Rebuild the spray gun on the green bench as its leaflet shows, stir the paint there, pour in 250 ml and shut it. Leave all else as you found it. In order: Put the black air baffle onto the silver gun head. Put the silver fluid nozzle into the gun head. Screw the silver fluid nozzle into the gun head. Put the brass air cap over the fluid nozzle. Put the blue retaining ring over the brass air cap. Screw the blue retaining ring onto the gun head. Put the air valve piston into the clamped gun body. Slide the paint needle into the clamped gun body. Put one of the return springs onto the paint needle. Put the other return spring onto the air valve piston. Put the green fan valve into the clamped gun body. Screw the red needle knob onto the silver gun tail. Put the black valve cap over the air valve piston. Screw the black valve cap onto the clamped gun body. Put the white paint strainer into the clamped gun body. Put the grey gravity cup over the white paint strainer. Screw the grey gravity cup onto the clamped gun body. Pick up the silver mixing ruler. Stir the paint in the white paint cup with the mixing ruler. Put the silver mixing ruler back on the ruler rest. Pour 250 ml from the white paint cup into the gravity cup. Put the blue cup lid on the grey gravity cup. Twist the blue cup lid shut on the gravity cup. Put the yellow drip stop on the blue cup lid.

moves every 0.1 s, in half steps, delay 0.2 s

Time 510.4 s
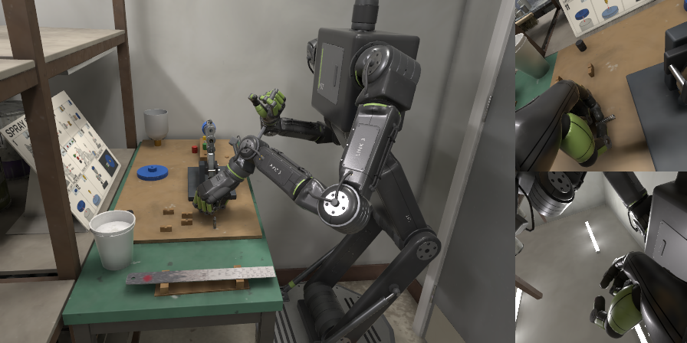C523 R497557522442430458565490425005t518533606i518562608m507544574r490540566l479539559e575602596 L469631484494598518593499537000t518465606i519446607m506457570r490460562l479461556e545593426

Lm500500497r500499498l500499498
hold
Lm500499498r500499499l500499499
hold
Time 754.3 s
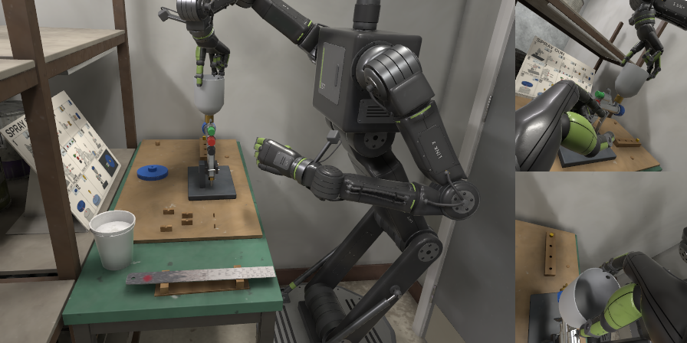C523 R462548533498600503544498590085t515496625i523598627m506595625r490543556l478542551e485487572 L506582494477515596590540515014t516474624i515433625m507456573r490460566l478461560e613595449

R498498504497540501500
R499496502497540501500
R499496502496540503500
R500498504498540504500t501513502
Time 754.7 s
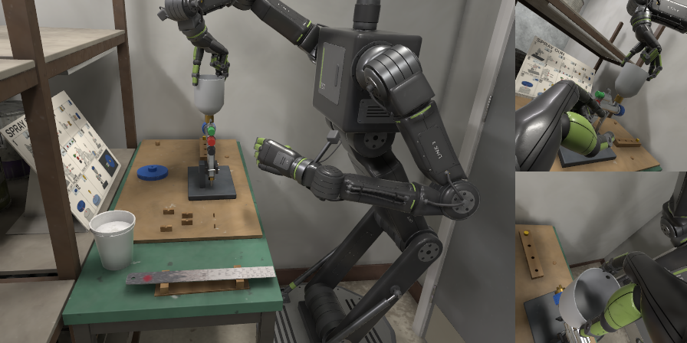C523 R462548533498600503568499573085t515496625i523598627m506595625r490543556l478542551e484488573 L506582494477515596590540515014t516474624i515433625m507456573r490460566l478461560e613595449

R500498504499540502500
R498496504497540501500
R501498503497540501500
R501498503499532502500
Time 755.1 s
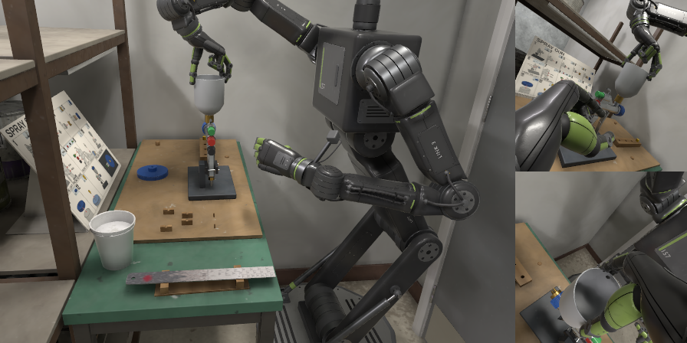C523 R462548533499600504586499551085t515496625i523598627m506595625r490543556l478542551e483489574 L506582494477515596590540516014t516474624i515433625m507456573r490460566l478461560e613595449

hold
hold
hold
Rt501506501i500498500m500494500
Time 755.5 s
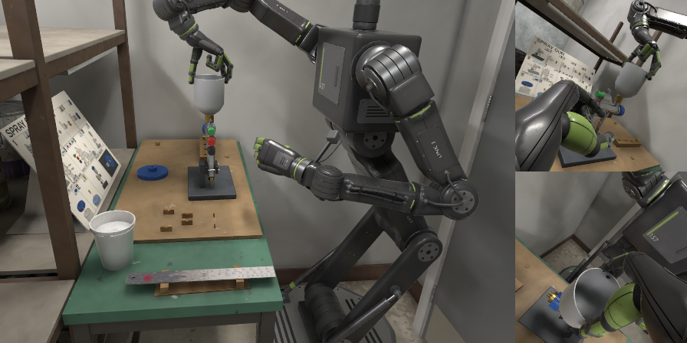C523 R462548533499600504594499535085t515496625i523598627m506595625r490543556l478542551e483490577 L506582494477515596590540515014t516474624i515433625m507456573r490460566l478461560e613595449

Rt499500500i500499500m500499500
Rt500498500i500502500m500502500
Rt500496499i500503499m500504500
Rt501495499i500504499m500511500r500499502l500499501
Rt501495499i500504499r500496503l501497503
Ri500504499m501506500r500498506l501498505
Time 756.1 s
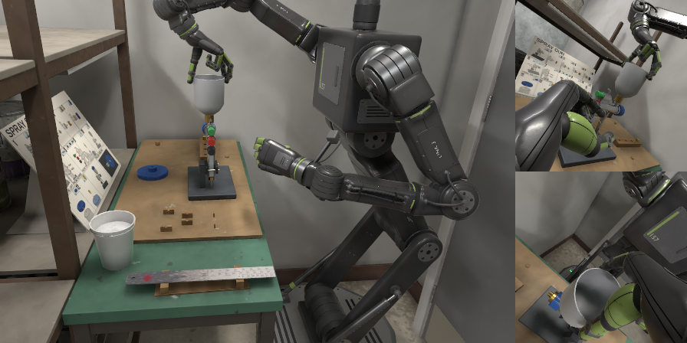C523 R462548533499600504594500535092t514493624i523600626m506599625r490543556l478542551e483490577 L506582494477515596590540515014t516474624i515433625m507456573r490460566l478461560e613595449

Rm501501500r500499504
Rm500499500r500500503l500500502
Rt500499500i500501500m500499500r500500502l500500503
Rr500500502
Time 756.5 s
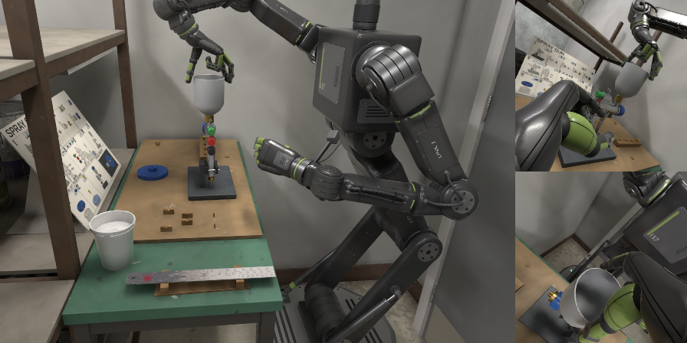C523 R462548533499600504594500535096t515488623i524605625m506607625r490540561l479539556e483490577 L506582494477515596590540515014t516474624i515433625m507456573r490460566l478461560e613595449

Rr500500502l500500503
Rr500500502
Rr500500502
R502498501500476500500r500500502
R501498503500434500500
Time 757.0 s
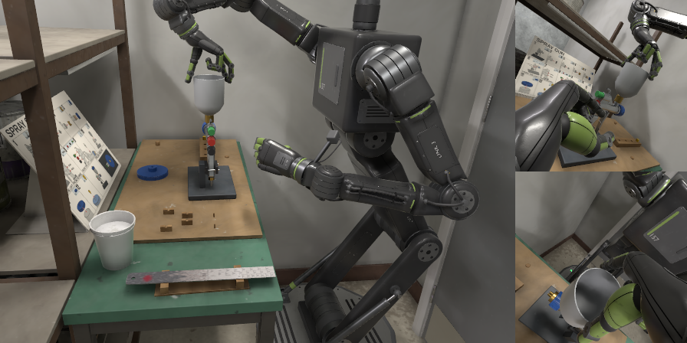C523 R462548533499600504594500535096t515488623i523604625m506606625r490540564l478539559e483490577 L506582494477515596590540515014t516474624i515433625m507456573r490460566l478461560e613595449

R504498502501404498500e507486472
R502498501501394498500
R502496501501392498500e515476492
R501496503503392499500e527462500
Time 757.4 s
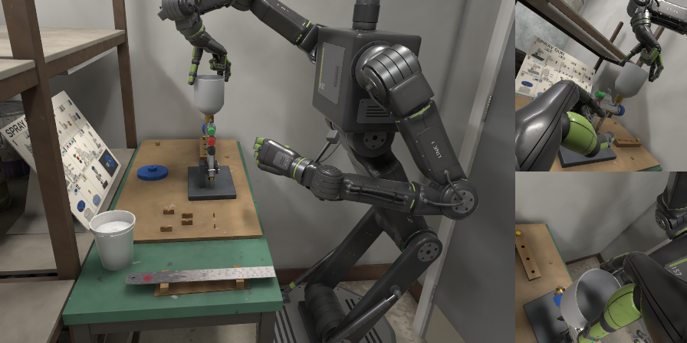C523 R461548533498600503565499576096t515488623i523604625m506606625r490540566l478539559e483489574 L506582494477515596590540515014t516474624i515433625m507456573r490460566l478461560e613595449

R501498503504392497500e530460512
R501498503504392497500e532456525
R501498503502392496500e530464544
R502498501502392496500
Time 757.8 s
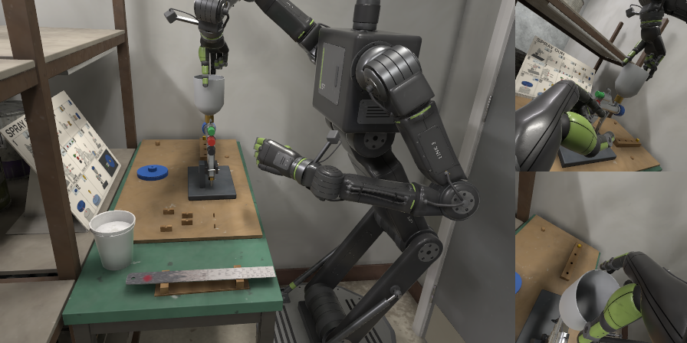C523 R461548533497600503499497600096t515488623i523604625m506606625r490540566l478539559e488482574 L506582494477515596590540515014t516474624i515433625m507456573r490460566l478461560e613595449

R502498501501392498500
R502498501501392498500
R502498501501392498500
R502498501502392496500
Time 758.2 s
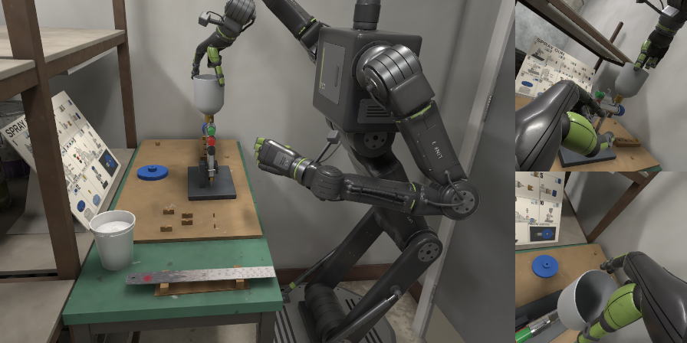C523 R461548533497600502421496561096t515488623i523604625m506606625r490540566l478539559e492478586 L506582494477515596590540515014t516474624i515433625m507456573r490460566l478461560e613595449

R504498502502392496500
R502500501499392497500
R502500501498416499500e522552578
R499498502500460500500
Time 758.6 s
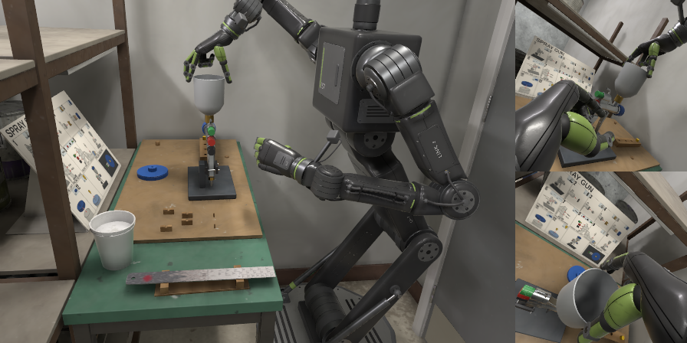C523 R461548533498600502401498485096t515488623i523604625m506606625r490540566l478539559e495487609 L506582494477515596590540515014t516474624i515433625m507456573r490460566l478461560e613595449

hold
hold
hold
hold
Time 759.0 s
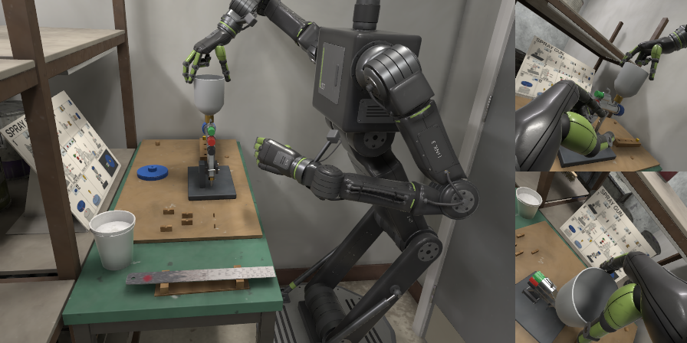C523 R461548533497600501409498458096t515488623i523604625m506606625r490540566l478539559e498493619 L506582494477515596590540515014t516474624i515433625m507456573r490460566l478461560e613595449

R502500501
hold
R502500501
hold
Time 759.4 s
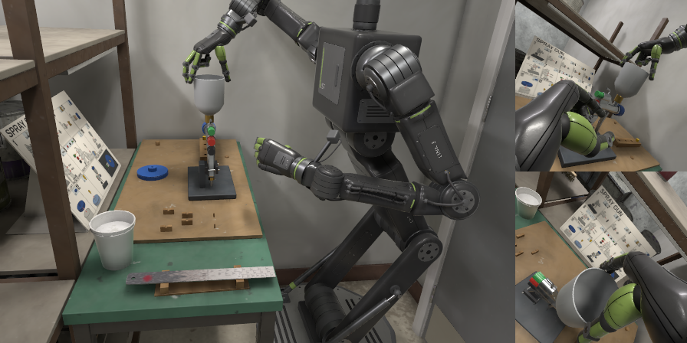C523 R461548533497600501409498458096t515488623i523604625m506606625r490540566l478539559e498493619 L506582494477515596590540515014t516474624i515433625m507456573r490460566l478461560e613595449

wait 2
Rt500505501i500495500m500495500
hold
Rt500506501i500498500m500495500
Rt500506500i500504499m500495500
Rt500501500m500495500
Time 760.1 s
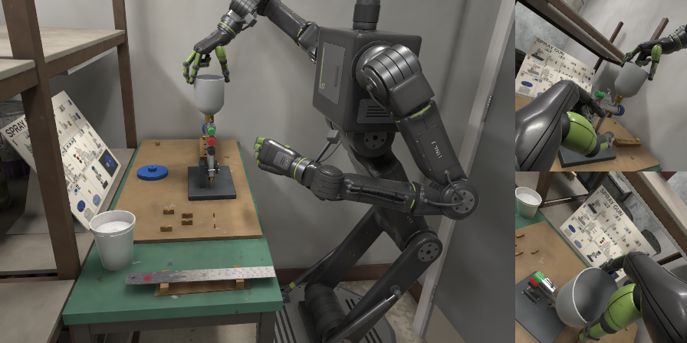C523 R461548533497600501409498458094t515492624i523600626m506603625r490540566l478539559e498493619 L506582494477515596590540515014t516474624i515433625m507456573r490460566l478461560e613595449

Rm500495500
Rm500495500
R501498498m500495500
Rt500505501i500499500m500499500
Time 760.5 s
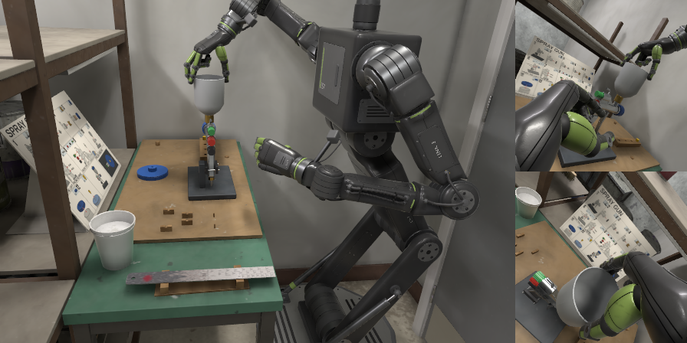C523 R462548534497600501409498458091t515494624i523603625m506596625r490540566l478539559e498493619 L506582494477515596590540515014t516474624i515433625m507456573r490460566l478461560e613595449

Rt500511502i500496501m500496500r500500498l501500499
Rt500517502i500493502m500493500r500500497l501500497
Rt500517502i500494502m500492500r500500497
R500498500498520499500t501516501i500495501m500490500r500500497l501500497
